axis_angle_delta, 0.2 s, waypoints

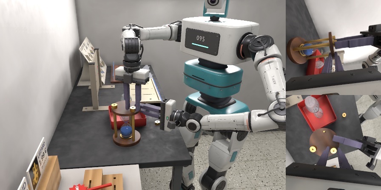R 515 -2 184, 0 1 -100, -54 84 1, 34. L 472 -26 161, 43 -90 0, 0 0 100, 10. Base. Camera 977 748 645, -51 -75 -42, -83 56 0

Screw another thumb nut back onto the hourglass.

right position: 0.0 0.0 0.0; rotation: -0.34 -0.14 -0.93 0.1; gripper: 0.0
left position: 0.0 0.0 0.0; rotation: -0.75 -0.56 0.36 0.4; gripper: 0.1
base: 0.0 0.0 0.0
